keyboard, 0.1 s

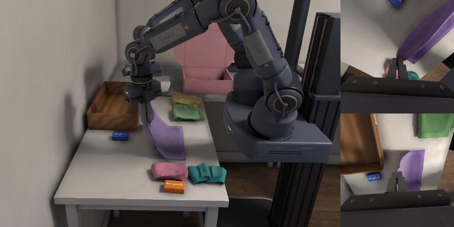R -67 448 1129, 9 99 -8, 100 -9 2, 3. L -66 453 924, 9 100 0, 81 -7 58, 4. Base. Camera 1371, 1 42 91, 100 -3 0

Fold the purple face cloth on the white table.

L> a1 f1 z2
